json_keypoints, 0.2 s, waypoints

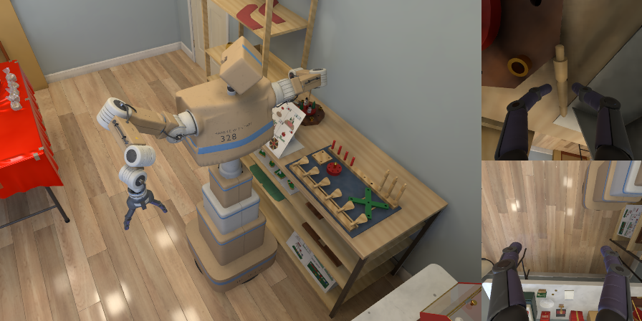R 287 -520 345, 0 0 -100, 0 100 0, 126, tips 0 -74 146, 0 74 147. L -262 545 34, -11 -7 -99, 56 -83 0, 32, tips 0 25 146, 0 -24 147. Base. Camera 1087 -615 1417, -59 37 -72, 51 86 2
{"right": {"points": [286.9, -520.4, 465.4, 286.7, -593.4, 345.4, 286.7, -447.3, 345.4], "thumb": [0.0, -74.4, 146.1], "index": [0.0, 73.7, 146.7]}, "left": {"points": [-249.2, 553.6, 152.6, -247.9, 523.2, 33.6, -276.8, 566.3, 33.6], "thumb": [0.0, 24.6, 146.3], "index": [0.0, -24.0, 146.7]}, "base": [0.0, 0.0, 0.000]}

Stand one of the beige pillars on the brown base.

{"right": {"points": [286.9, -520.4, 465.4, 286.8, -593.4, 345.4, 286.8, -447.3, 345.4], "index": [0.0, 73.6, 146.8]}, "left": {"points": [-249.2, 553.6, 152.7, -250.9, 527.7, 33.7, -273.8, 561.9, 33.7], "thumb": [0.0, 18.6, 146.3], "index": [0.0, -19.0, 146.7]}, "base": [-0.1, 0.0, 0.000]}
